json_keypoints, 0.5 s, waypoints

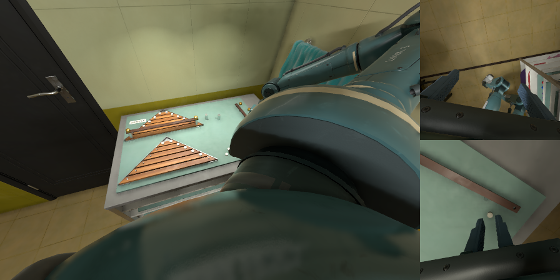R 191 -540 56, 0 0 -100, -99 -15 0, 21. L 302 435 238, 1 0 -100, 52 -85 0, 110. Base. Head -51 48. Camera 79 -61 503, 42 -52 -75, -78 -63 0
{"right": {"points": [190.7, -540.1, 175.9, 210.8, -536.8, 55.9, 170.6, -542.9, 55.8]}, "left": {"points": [300.8, 435.0, 357.5, 335.8, 379.8, 237.7, 268.2, 490.9, 237.3]}, "base": [0.0, 0.0, 0.000], "head": [-0.891, 0.842]}

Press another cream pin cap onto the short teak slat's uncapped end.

{"right": {"points": [191.1, -539.5, 156.9, 211.0, -536.4, 36.8, 170.8, -542.5, 36.9]}, "base": [0.3, 0.0, 0.000]}
